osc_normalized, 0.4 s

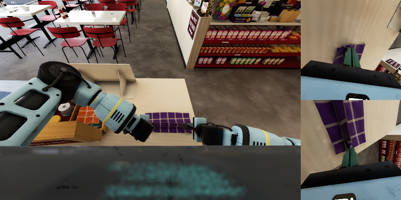R 379 -239 42, 59 0 -81, 81 -2 59, 2. L 391 28 41, 53 0 -85, 84 -1 53, 2. Base. Head 0 52. Camera 103 0 626, 62 0 -78, 0 -100 0

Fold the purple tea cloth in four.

[-0.032, 0.001, -0.094, 0.003, -0.021, 0.001, 1.00, -0.027, 0.002, -0.089, -0.001, -0.033, 0.002, 0.97, 0.000, 0.000, 0.000, 0.000, 0.000]
